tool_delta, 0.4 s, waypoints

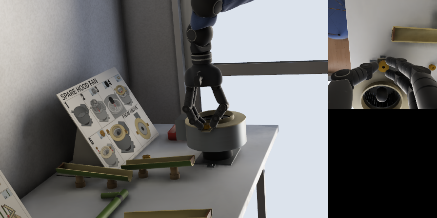R 86 460 1556, 0 100 0, -94 0 34, 14, tips 0 -20 176, 15 16 178, -15 17 178. Base. Camera 1412, -2 26 97, 100 9 0

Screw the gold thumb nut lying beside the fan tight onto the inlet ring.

R498506469489498489509t500493500i500508500m500507500 B500500500
